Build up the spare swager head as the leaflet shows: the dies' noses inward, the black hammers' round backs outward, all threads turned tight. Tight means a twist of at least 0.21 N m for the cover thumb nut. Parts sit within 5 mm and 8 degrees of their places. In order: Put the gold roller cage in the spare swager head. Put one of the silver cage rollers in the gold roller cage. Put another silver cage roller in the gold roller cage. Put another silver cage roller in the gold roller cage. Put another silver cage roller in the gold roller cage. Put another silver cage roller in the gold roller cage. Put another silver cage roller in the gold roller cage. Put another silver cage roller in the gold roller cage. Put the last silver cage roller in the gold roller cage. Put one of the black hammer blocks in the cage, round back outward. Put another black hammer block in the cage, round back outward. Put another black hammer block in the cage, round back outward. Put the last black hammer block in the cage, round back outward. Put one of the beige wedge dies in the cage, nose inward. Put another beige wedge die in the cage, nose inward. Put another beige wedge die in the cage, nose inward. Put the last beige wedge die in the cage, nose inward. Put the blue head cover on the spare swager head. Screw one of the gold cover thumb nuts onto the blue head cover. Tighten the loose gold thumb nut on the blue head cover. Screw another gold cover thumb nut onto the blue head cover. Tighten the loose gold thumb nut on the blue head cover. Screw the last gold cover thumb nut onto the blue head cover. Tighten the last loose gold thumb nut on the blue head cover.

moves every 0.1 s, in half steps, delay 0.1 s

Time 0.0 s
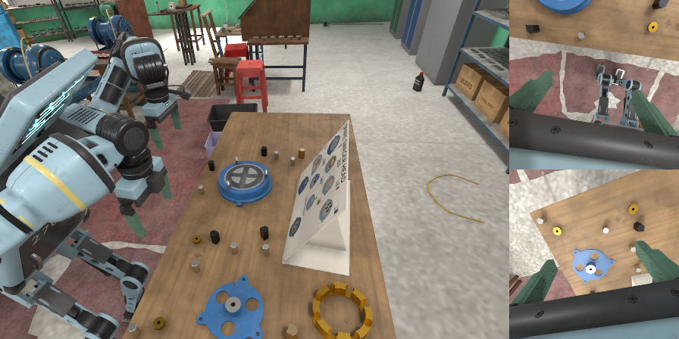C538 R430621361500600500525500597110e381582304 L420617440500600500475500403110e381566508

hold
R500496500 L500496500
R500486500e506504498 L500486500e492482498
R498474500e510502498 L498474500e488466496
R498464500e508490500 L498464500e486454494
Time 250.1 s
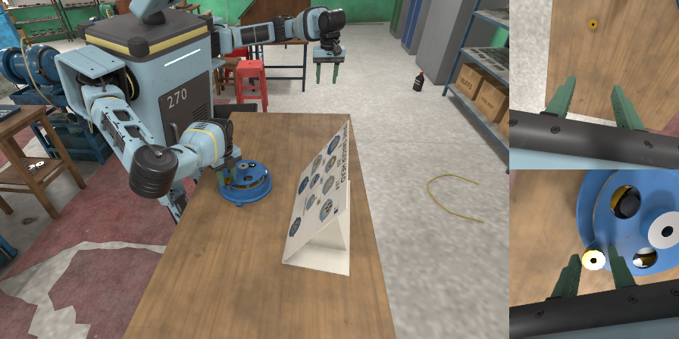C538 R460668444500600500573500569038e432597375 L558611520500600500401500512050e519574583

R498500498500382500500
R500500500500382500500
R500500500500382500500
R500500500498382500500
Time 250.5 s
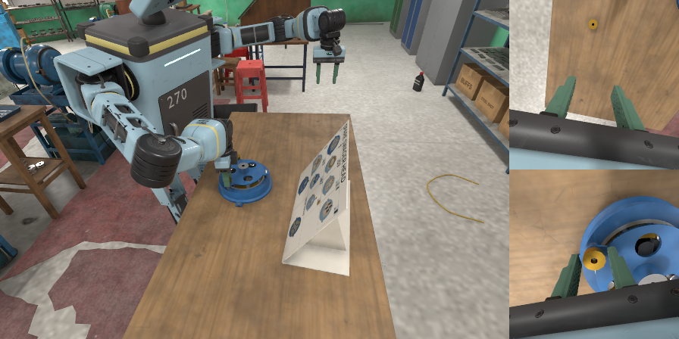C538 R460668444500600500493500600038e435590375 L558611520500600500401500512050e519574583

R500500500498408500500
R500500500500456500500
R500500500500516500462
R500500500500574500500e492516496
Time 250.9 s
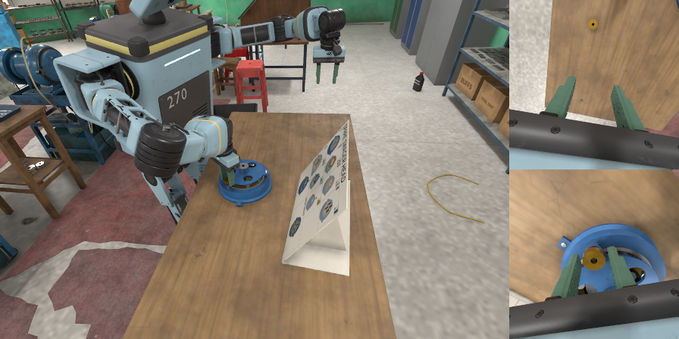C538 R460668444500600500435500576038e438585377 L558611520500600500401500512050e519574583

R500500500502606500500
R500500500502616500500
R500500500500618500500
R500500500502620500500
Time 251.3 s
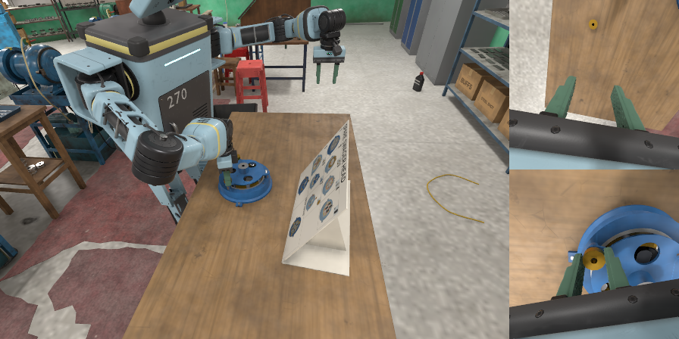C538 R460668444500600500497500600028e435590376 L558611520500600500401500512050e519574583

R500500500502618500500
R500500500500618500500
R502498500502618500500e484530500
R502498502502620500500
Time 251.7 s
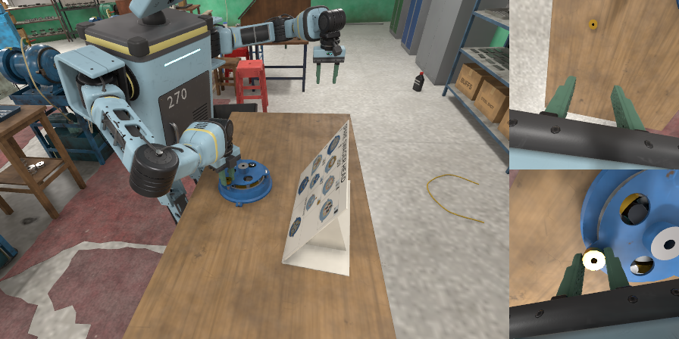C538 R460669444500600500576500565028e431598375 L558611520500600500401500512050e519574583

R502498502500620500500
R502498502500618498500
R502498502500618498500
R502498500500618500500
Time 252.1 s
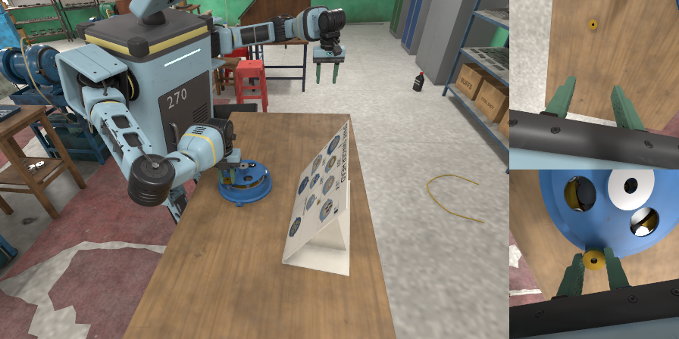C538 R460669444500600500598500482028e427606375 L558611520500600500401500512050e519574583

R502498500500618500500
R502498500500618498500
R504498500500618498500e482532510
R504498500500618500500
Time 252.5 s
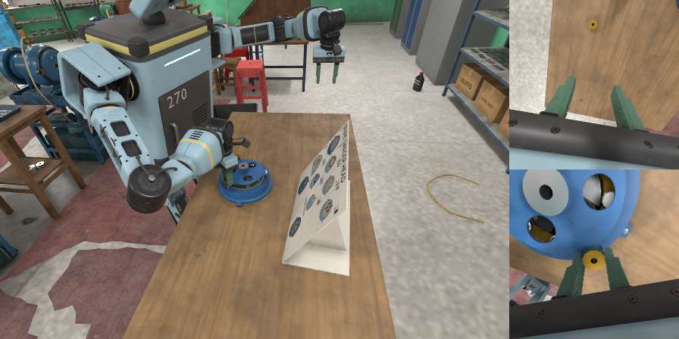C538 R460669444500600500548500412028e422615377 L558611520500600500401500512050e519574583

R504498500500618500500
R504498500500618500500
R504498500500618500500
R504498500500618498500
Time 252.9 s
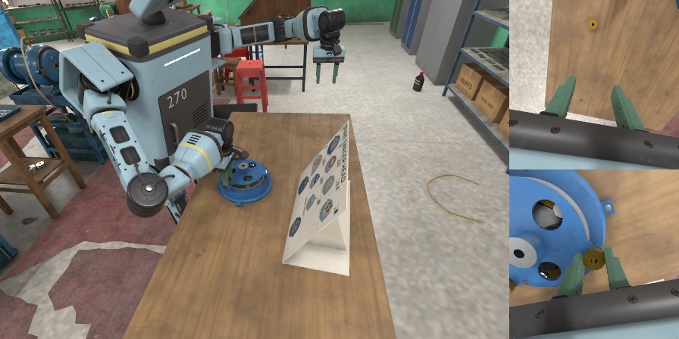C538 R460669444499600500461499408028e418623381 L558611520500600500401500512050e519574583

R504498500500618498500
R504498498500618500500
R504498498500618500500
R502498498500618500500
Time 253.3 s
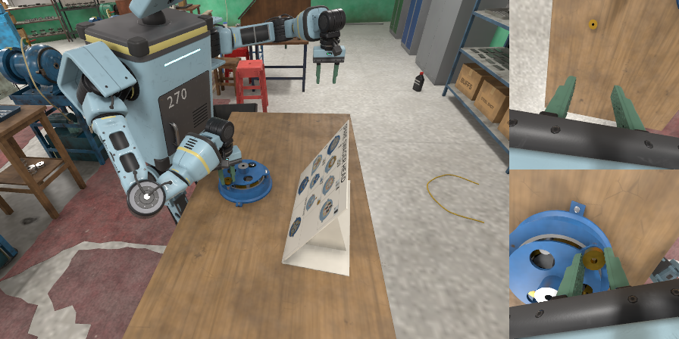C538 R460669444499600500404499471028e413632387 L558611520500600500401500512050e519574583

R502498498500592500500e484526526
R502498498500544500500
R502498498500512500500
hold
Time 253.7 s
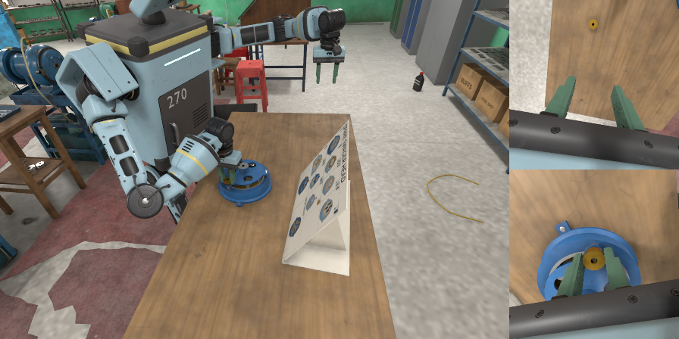C538 R460669444500600500406500534028e409638392 L558611520500600500401500512050e519574583

hold
R500500500500500500500
hold
hold
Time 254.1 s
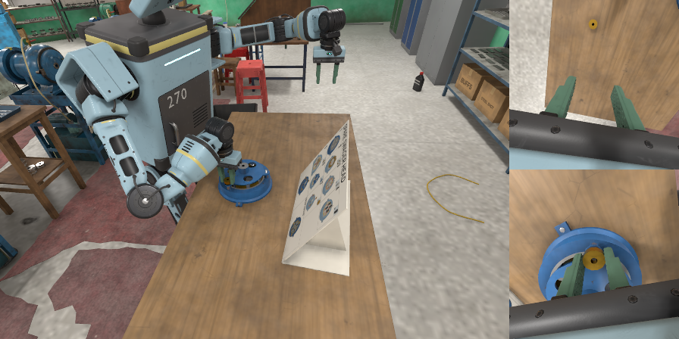C538 R460669444500600500407500536028e409638392 L558611520500600500401500512050e519574583

hold
R500500500500500500500
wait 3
R502498500500448500510
R502498498500398500500
R502498498500382498500
R500500500500382500500
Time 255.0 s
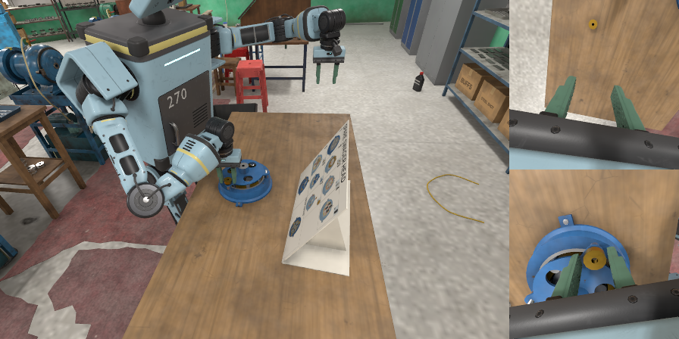C538 R460669444500600500400500499038e412634389 L558611520500600500401500512050e519574583

R500500500500382500500
R500500500500382500500
R500500500500382500500
R500498500500382500500
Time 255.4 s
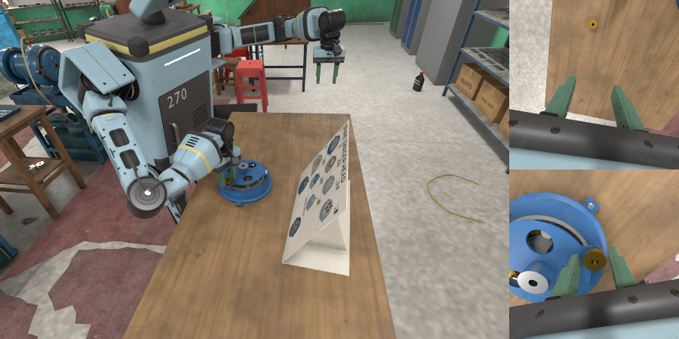C538 R460669444500600500438500422038e417625382 L558611520500600500401500512050e519574583

R500498500500382498500
R500500500500384498500
R500500500500382500500
R500500500500382500500
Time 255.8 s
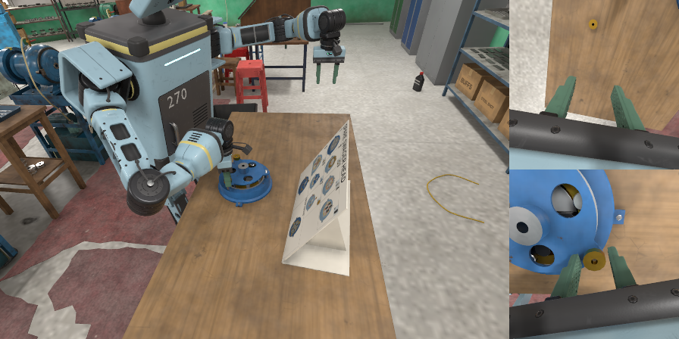C538 R460669444500600500521500402038e421617378 L558611520500600500401500512050e519574583

R500500500500380500500
R500500500500380500500
R500500500500382500500
R500500500500384500500e522458494
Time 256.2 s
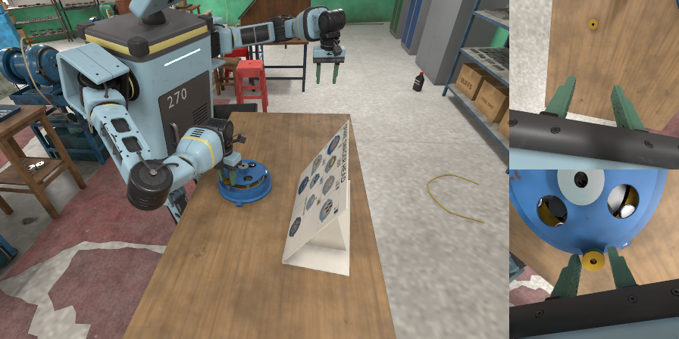C538 R460669444500600500590500456038e426608376 L558611520500600500401500512050e519574583

R500498500500382500500
R500498500500382500500
R498500500500382500500
R500500500500382500500
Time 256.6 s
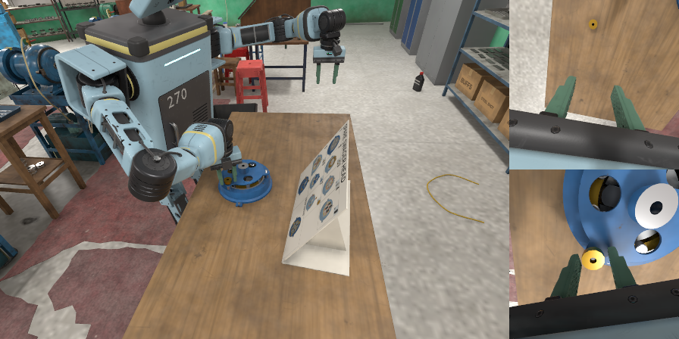C538 R460669444500600500591500541038e430600375 L558611520500600500401500512050e519574583

R500500500500382500500
R500500500498382500500
R500500500498382500500
R500500500500382500500e520460508
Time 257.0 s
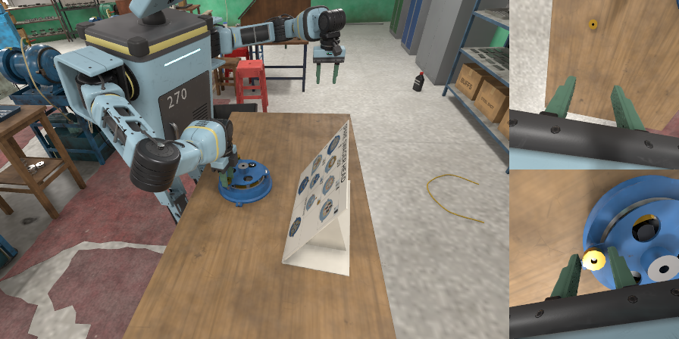C538 R460669444500600500525500597038e434593375 L558611520500600500401500512050e519574583

R500500500500382500500
R500498500500392500500
R500500500500432502500
R500500500500484500462
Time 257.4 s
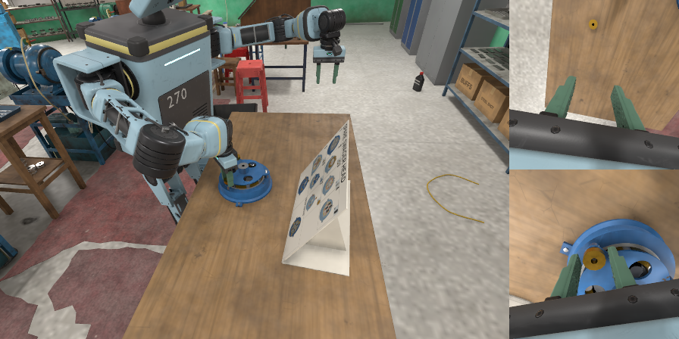C538 R460669444500600500443500582038e438585377 L558611520500600500401500512050e519574583

R500500500500546500500
R500500500500594500500
R500500500500614500500
R500500500500618500500
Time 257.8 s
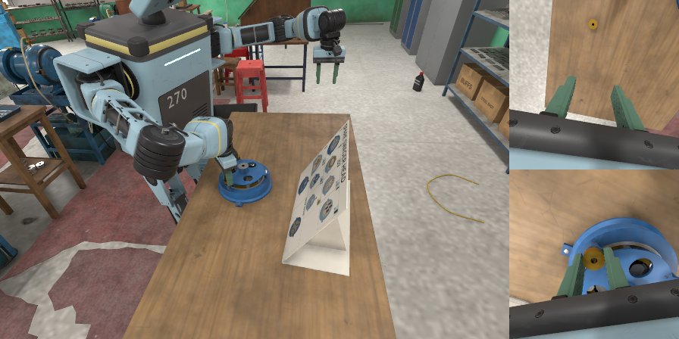C538 R460669444500600500465500594028e437587376 L558611520500600500401500512050e519574583

R500500500500618500500
R500500500502618500500e484530496
R500500500502618500500
R500500502500620500500
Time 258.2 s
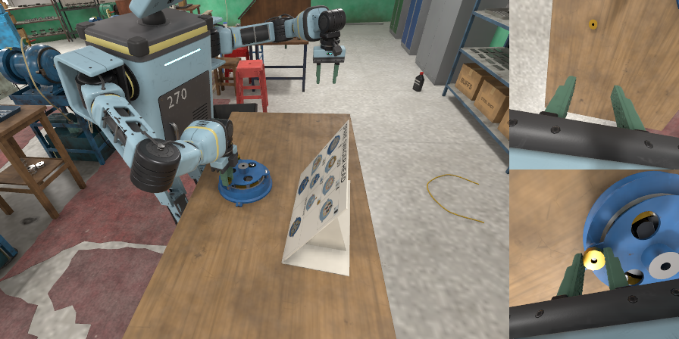C538 R460669444500600500551500586028e433595375 L558611520500600500401500512050e519574583

R500500502500618500500
R502500502502618500500
R502498502502618500500
R502498502500618498500
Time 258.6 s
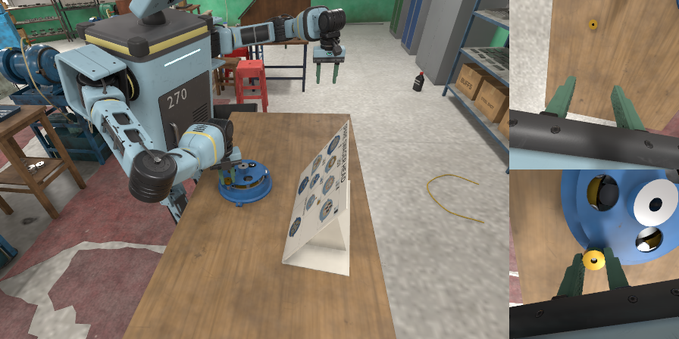C538 R460669444500600500599500514028e429603375 L558611520500600500401500512050e519574583

R502498502500618500500
R502498502502618500500
R502500500502620500500e480532508
R502498500502618500500
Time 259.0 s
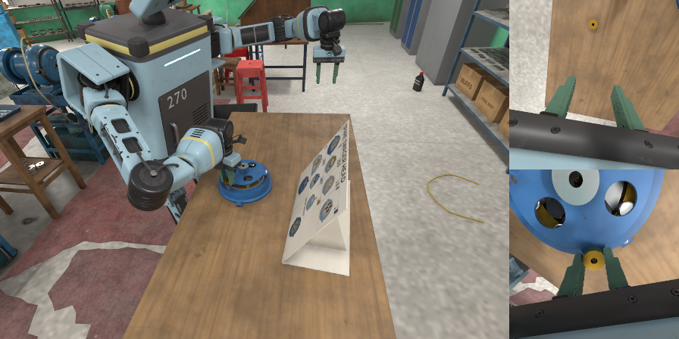C538 R460669444500600500573500432027e424611377 L558611520500600500401500512050e519574583

R502498500502618500500
R502498500502618500500
R502498500502618500500
R502498500500618498500
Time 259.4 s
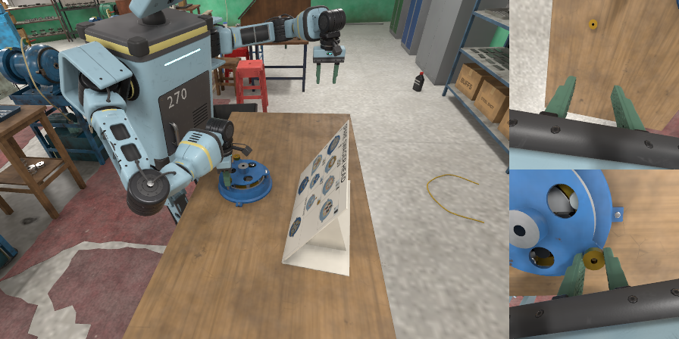C538 R460669444500600500494499400027e420619379 L558611520500600500401500512050e519574583

R502498500500618498500
R502498500500618500500
R502498500500618500500
R502498500500618500500
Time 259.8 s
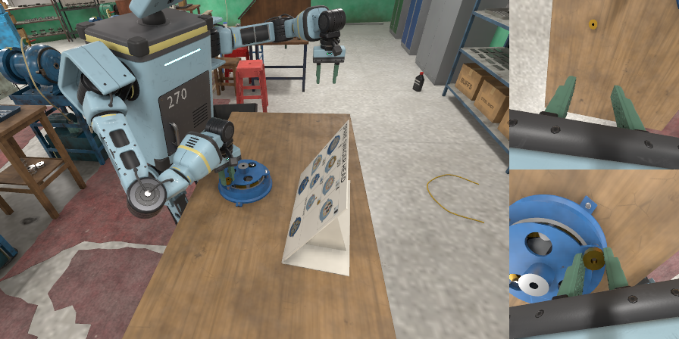C538 R460669444499600500418499442027e415628384 L558611520500600500401500512050e519574583

R502498500502618500500e476536530
R502498498500610500500
R502498498500570500500
hold
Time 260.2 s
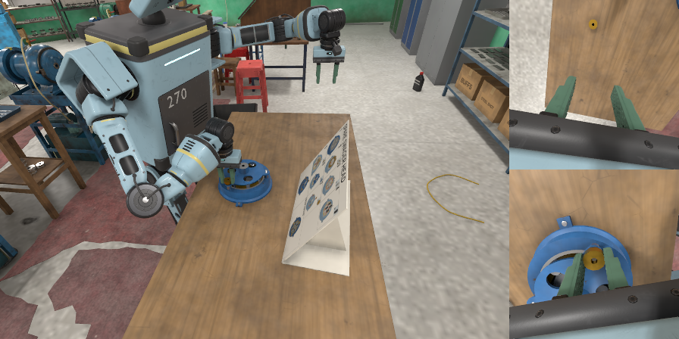C538 R460669444500600500403500524027e410636391 L558611520500600500401500512050e519574583

hold
hold
R500500500500500500500
hold
hold
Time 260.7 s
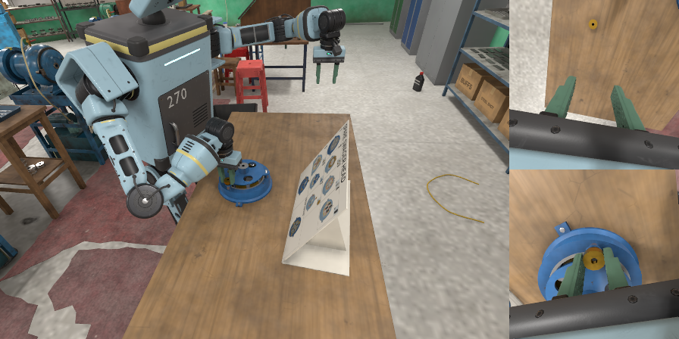C538 R460669444500600500406500535027e409638392 L558611520500600500401500512050e519574583

hold
R500500500500500500500
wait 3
R502500500500450500511
R502498500500402500500e526458462
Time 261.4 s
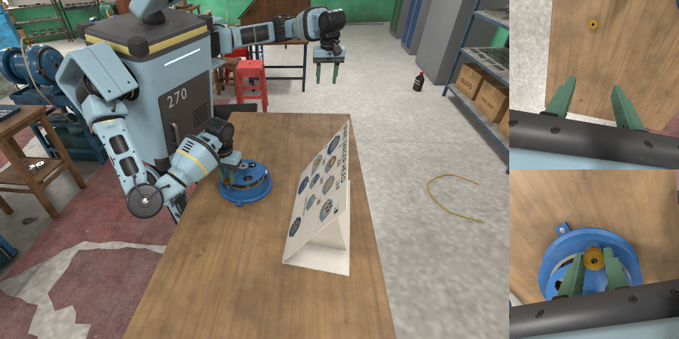C538 R460669444500600500405500532027e409638392 L558611520500600500401500512050e519574583

R502498500500388500500e536440450
R500500498500390500500
R498500500500390500500
R500500500500388500500
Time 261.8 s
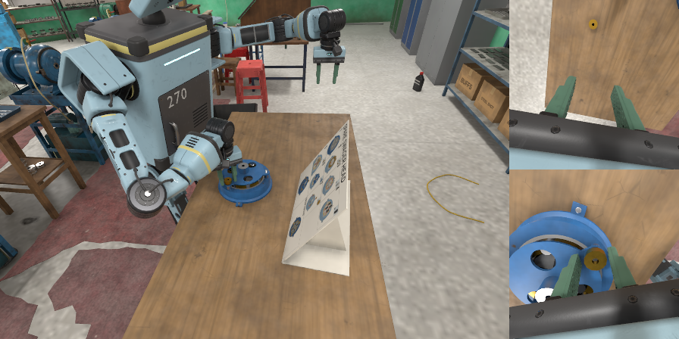C538 R460669444500600500413499451038e415627384 L558612520500600500401500512050e519574583

R500500500500386500500
R500500500500386500500
R500498500500386500500e522458482
R500498500500386500500
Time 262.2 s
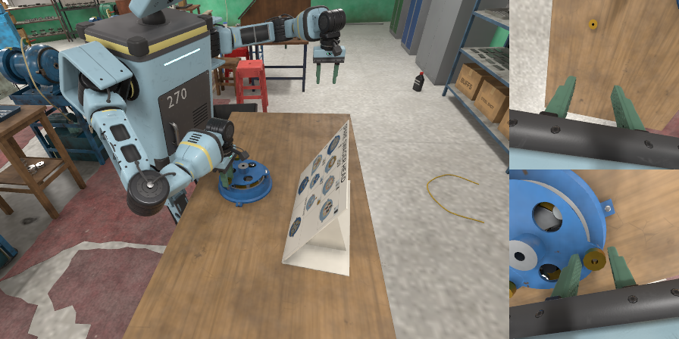C538 R460669444500600499480499402038e420619380 L558611520500600500401500512050e519574583

R500500500500386500500
R500500500500388500500
R500500500500392500500
R500500500502398500500
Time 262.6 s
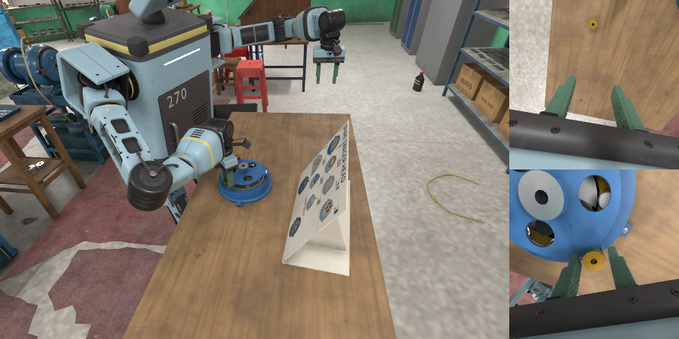C538 R460669444500600499561499421038e425611377 L558611520500600500401500512050e519574583

R500500500500398500500
R500498500500392500500
R500500502500388500500
R500500500500386500500
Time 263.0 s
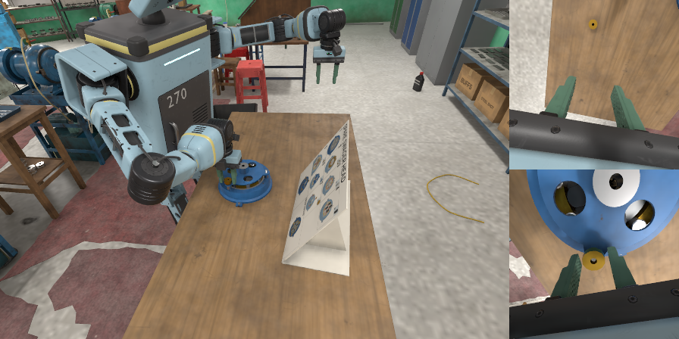C538 R460669444500600500599500487038e428604375 L558611520500600500401500512050e519574583

R500500500500386500500
R500500500500386500500
R500500500500386500500
R500498500500386500500
